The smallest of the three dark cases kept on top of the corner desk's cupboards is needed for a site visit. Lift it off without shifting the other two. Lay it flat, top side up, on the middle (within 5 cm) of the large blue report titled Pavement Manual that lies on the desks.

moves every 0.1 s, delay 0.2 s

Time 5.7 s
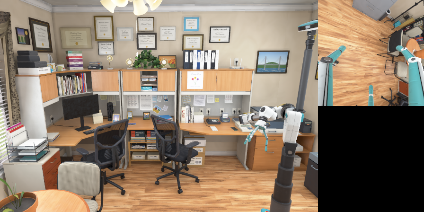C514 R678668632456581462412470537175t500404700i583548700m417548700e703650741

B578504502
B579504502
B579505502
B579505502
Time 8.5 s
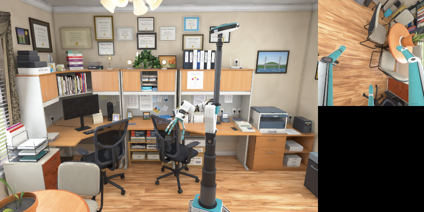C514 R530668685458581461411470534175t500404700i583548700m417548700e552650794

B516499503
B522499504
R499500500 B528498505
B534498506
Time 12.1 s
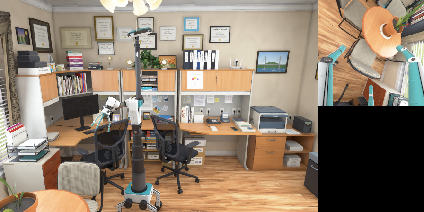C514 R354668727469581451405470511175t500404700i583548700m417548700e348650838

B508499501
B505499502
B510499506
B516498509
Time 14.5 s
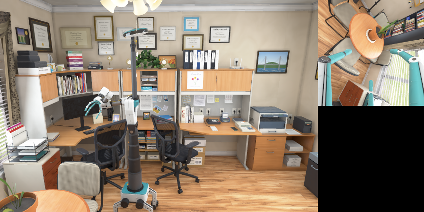C514 R328631743460564434414448502134t500427700i563537700m437537700e336639861

R471430539490496521500t500491499i510506499m490506499
R472431541490497522500
R474432542490499523500
R475433544490500524500i502501499m498501499
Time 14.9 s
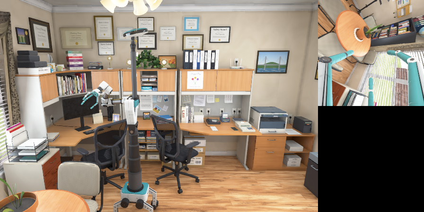C514 R317607755451546426428431504131t500427700i562536700m438536700e339636874

R477433545490501526500
R478434547491503527500
R481435549491505528500
R483436550492506528500
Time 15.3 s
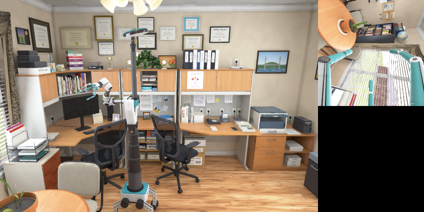C514 R308584770442523422449415513134t500426700i564537699m436537699e343636886

R485438551492508528500
R486440552493510528500
R488442553493512528500
R490443554493513528500
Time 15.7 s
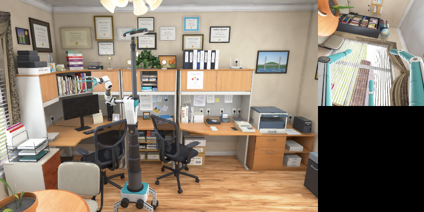C514 R302562788432497426479405524134t500426700i564537699m436537699e347638894

R493445554494514527500
R495446555494516526500
R497448556495518525500
R498449557495519524500
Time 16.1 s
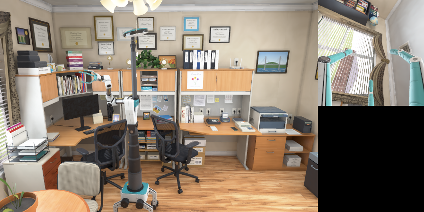C514 R298542807427471438512406531134t500426700i564537699m436537699e351640899

R499450557495521523500
R501451558495522522500
R503452559494524520500e499503498
R505453560494525518500e497500496
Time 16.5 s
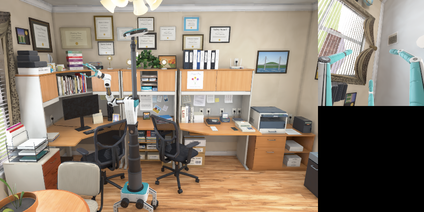C514 R297525827426449456542414529134t500426700i564537699m436537699e351642899

R508454561494526516500e495496494
R510455562493527514500e493493492
R512457563492528512500e493489493
R513458563491528510500
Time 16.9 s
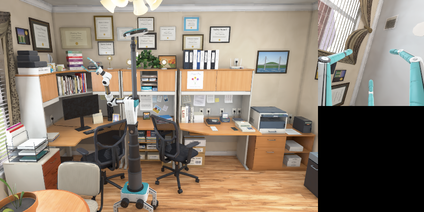C514 R299509850428433481564426519134t500426700i564537699m436537699e350640898

R516459564490529508500
R517460565489529505500
R520461566488528503500
R523462567486527501500e497461499
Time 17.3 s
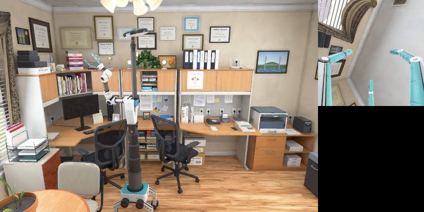C514 R303495873433426510574433504134t500426700i564537699m436537699e347633895

R526464568485527498500
R529466569483526496500
R532468569482524493500
R534470569481522491500e509443502
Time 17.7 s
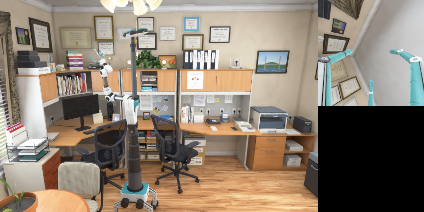C514 R311484898440431541573432492134t500426700i564537699m436537699e346619895

R538472569480519489500e515439505
R541475571479517487500
R545478571479513485500
R548482570479510483500
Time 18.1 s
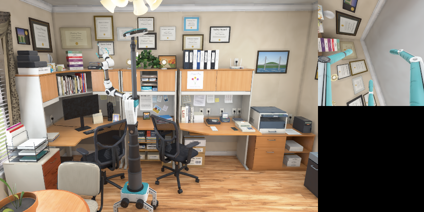C514 R322476923446449567563423492134t500426700i564537699m436537699e350599895

R551485568480505482500
R554489568481501481500
R557493568483496481500
R559498567485492482500
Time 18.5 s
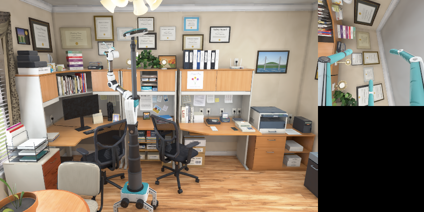C514 R337473948445477580546411506134t500426700i564537699m436537699e360577895

R558502562488488484500e561453517
R555504556491486487500
R549505547493486490500
R541505538495487492500
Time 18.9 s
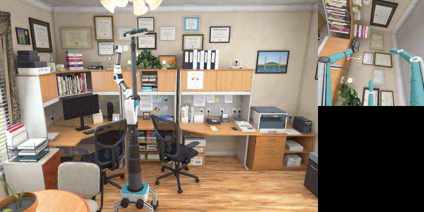C514 R355475969435501576527407524134t500426700i564537699m436537699e379560899

R530504526497490495500
R521503517498493496500
R511501508
R505499502
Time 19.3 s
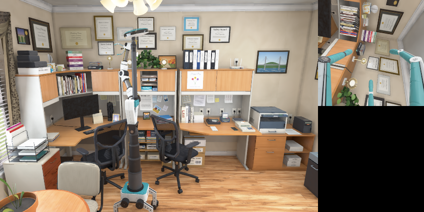C514 R365478980426509566516406531134t500426700i564537699m436537699e394552902

hold
R502498497
hold
hold
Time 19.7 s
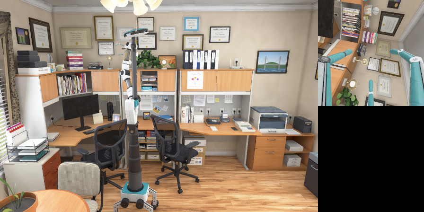C514 R366478981425511565515406532134t500426700i564537699m436537699e396551901

hold
hold
R503498496
hold
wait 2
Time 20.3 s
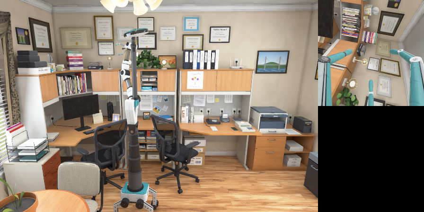C514 R366478981425511565515406532134t500426700i564537699m436537699e396551901

R502498497
hold
hold
B502500501
B509501505
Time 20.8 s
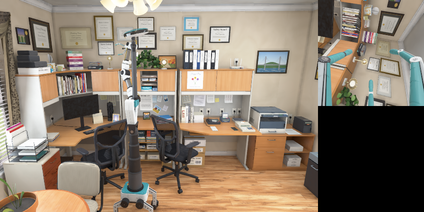C514 R367478980425511565515406532134t500426700i564537699m436537699e396551901

B520502510
B532503516
B542504522
B551506527
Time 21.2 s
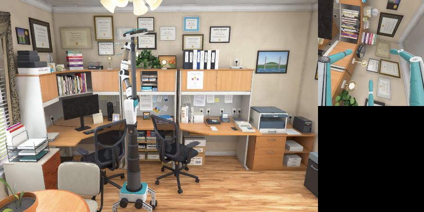C514 R353477979423510563514406533134t500426700i564537699m436537699e386551900

R497499497500500500500 B559507531
B565508535
B569508537
B571509538
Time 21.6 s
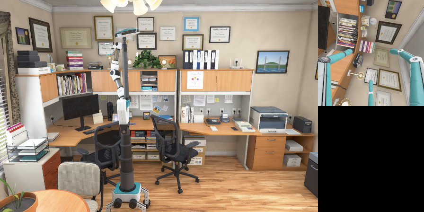C514 R317477972418510557511407534134t500426700i564537699m436537699e354551896

B571508537
B569508536
B565507534
B558507531
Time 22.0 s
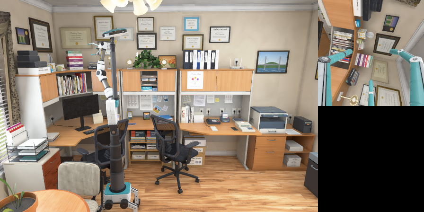C514 R269478958413511548507406535134t500426700i564537699m436537699e315551887

B550506527
B541504522
B531503516
B519502510
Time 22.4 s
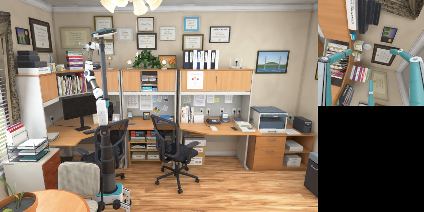C514 R235477945409511541505406535134t500426700i564537699m436537699e287551878

B509501505
B508497507
B517493515
B531489526
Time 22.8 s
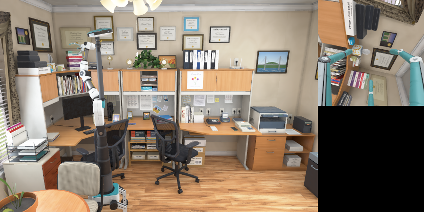C514 R228477941408510539504406535134t500426700i564537699m436537699e279551875

B543485535
B553482543
B560481548
B564481551
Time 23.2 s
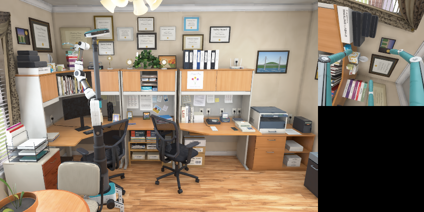C514 R196478932405511530501406535134t500426700i564537699m436537699e255551871

B564481552
B561481550
B555483545
B546485537
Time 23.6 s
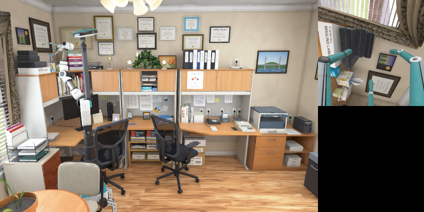C514 R149478911402511516495407535134t500426700i564537699m436537699e216551859

B535489528
B522492518
hold
hold
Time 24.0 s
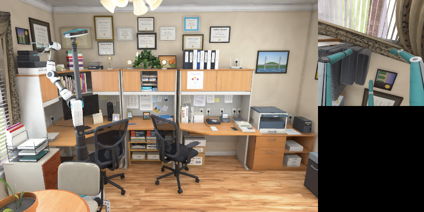C514 R123478895401511508492407535134t500426700i564537699m436537699e195551849

hold
hold
hold
hold
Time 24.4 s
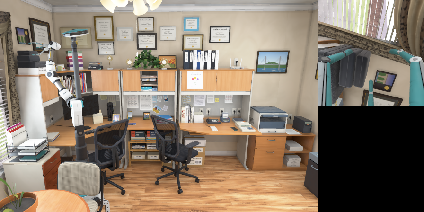C514 R125477895401510507493406535134t500426700i564537699m436537699e195551849

hold
hold
hold
hold
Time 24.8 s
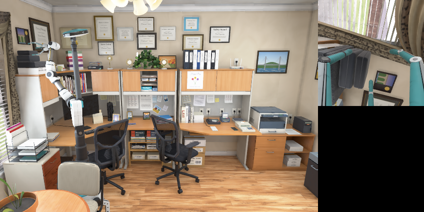C514 R124478895401511507493407535134t500426700i564537699m436537699e195551850

hold
hold
hold
R496499499500502500500
R487500500500503500500
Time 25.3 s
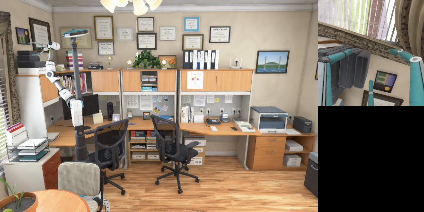C514 R123478895401511507493407535134t500426700i564537699m436537699e195551849

R473501500500506500500
R461501500500509499500
R451502501500511499500
R446502500500512499500
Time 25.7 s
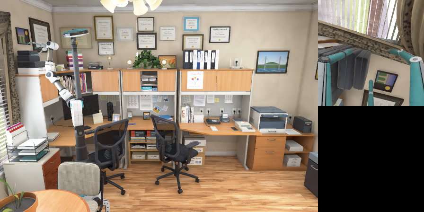C514 R116478896401511512494407535134t500426700i564537699m436537699e193552848

R450503501500511500500
R458504501500509500500
R469507501500506501500
R480510501
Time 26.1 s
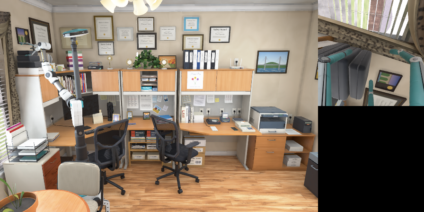C514 R099479897404513524497407536134t500426700i564537699m436537699e194551846

R489512500
R495514500
R500514499
R504513499
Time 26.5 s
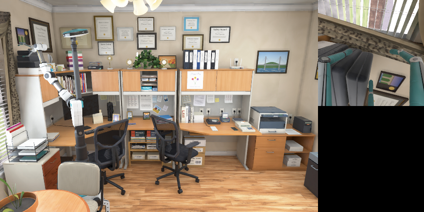C514 R093483898405512527498407536134t500426700i564537699m436537699e189555846

R506511498
R509509497m498494501
R513505495m498493501
R517503493m499491501
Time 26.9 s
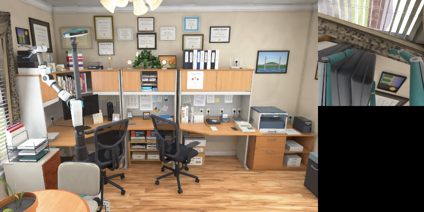C514 R093487897404511527499406535137t500426700i564537699m439546699e183561846

R520501492m499488501
R520501491m498486501
R519501491m498485500
R519501491m497483500
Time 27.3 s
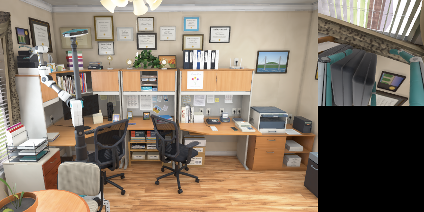C514 R098487895404511527499406534137t500426700i564537699m439548699e181563845

R520501491m497482500
R520501492m496481501
R516499493m496480501
R512496495m496479501
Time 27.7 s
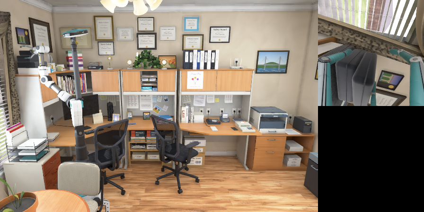C514 R103487892404511527499406534136t500426700i564537699m439546699e180564844

R507492497m495478500
R505489499m495476500
R506487499m495476500
R509486499m495479500
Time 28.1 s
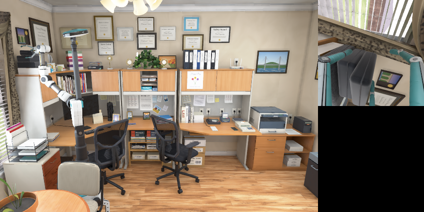C514 R105485891404511527498406534135t500426700i564537699m436538699e182562843

R517488499
R527489499
R539493498m496488499
R548496499499500500500m497493499
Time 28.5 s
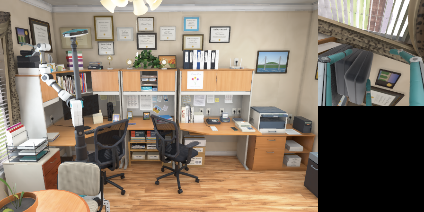C514 R109481891404512527498406535133t500426700i564537699m433524700e186558843

R550501503503498501500m497497499
R545504509507496501500m498501499
R535507515512494502500m501508500e494513521
R526509518514492502500m504513500e494514525
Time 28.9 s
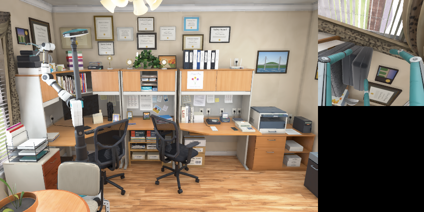C514 R123481892404510525499405532134t500426700i564537699m430520699e185558844

R521510520516491502500m505514501
R519510520516491502500
R518509519515491502500m502505500
R516508517514492502500
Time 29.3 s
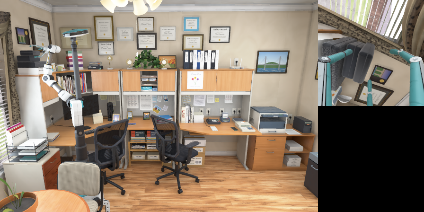C514 R130484898402504518499401516135t500426700i564537699m435536700e184562851

R513505513511493502500
R511504509508495501500
R507501504505497500500
R505500501
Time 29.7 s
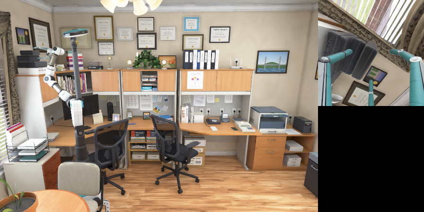C514 R134486902400500510500400502134t500426700i564537699m436537699e184564856

hold
hold
R500498504500499501500t500503500i497499500m503498500
R496498510t500508500i492496500m508495500
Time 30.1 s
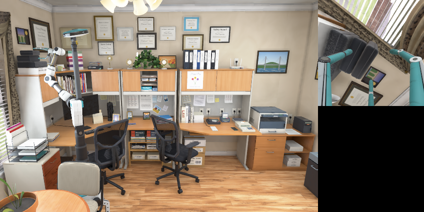C514 R134486903400500509500400500134t500426700i564537699m436537699e184564856

R490499519500497501500t500501500i498499500m502499500
R484499525500497500500t500513501i484490501m516490501
R481499527500496500500t500502500i498498500m502498500
R480499524500497500500t500504500i496498500m504498500
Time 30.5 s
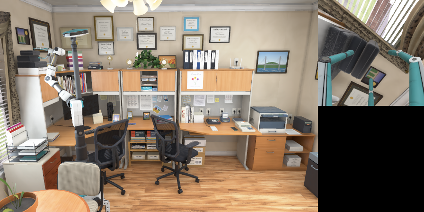C514 R131486907400500506500400500120t500432700i557533700m443533700e186564859

R480499517t500500499
R481499510500499501500
R481499504t500502500
R482499500
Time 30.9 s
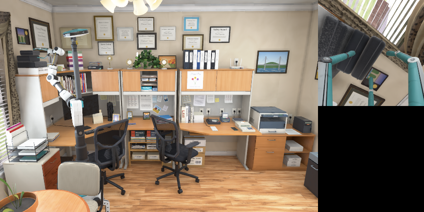C514 R123486914400500503500400500111t500438699i553531700m447531700e188563863

R484498498
R487498498
R492498498
hold
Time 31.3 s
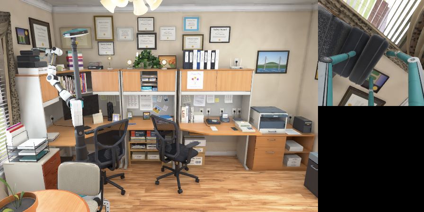C514 R117486914400500503500400500110t500439700i553531700m447531700e188563863

hold
R503499499
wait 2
Rt500505500i496497500m504497500
hold
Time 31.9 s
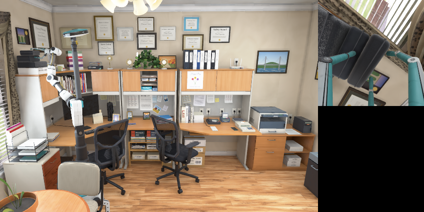C514 R116486914400500503500400500110t500439700i553531700m447531700e188563862

Ri496498500m504497500
Rt500505500i496498500m504498500
Ri496498500m504498500
Rt500505500i496498500m504498500
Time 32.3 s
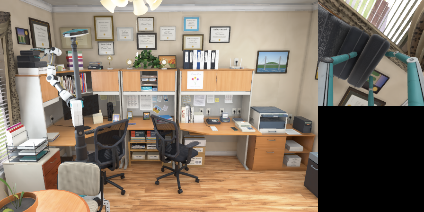C514 R116486914400500503500400500099t500444700i549528700m452528700e188563862

Rt500505500i496497500m504498500
Rt500505500i496497500m504498500
Rt500505500i496497500m504498500
Rt500505500i496498500m504497500
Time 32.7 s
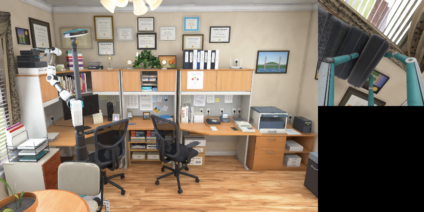C514 R116486914400500503500400500087t500451700i544525700m457525700e188563862

Rt500505500i496498500m504497500
Rt500500499i500500499m504497500
Rt500499500i501500500m504497500
Rm504497500
Rm504497499
Rm504497500
Rm504497500
Rt500509499i489494499m510493499
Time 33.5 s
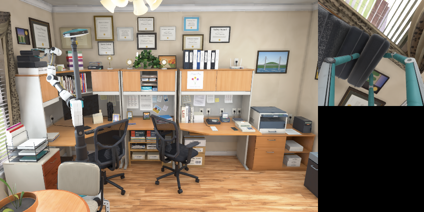C514 R116486914400500503500400500081t500452700i542524700m462523700e188563862

Rt500527494i467481492m532480491
Rt500543488i449470482m550469480
Rt500548485i454468480m548465477
R504498499t500556482i466464482m536461479
R504497499t500553484i482463487m520461485
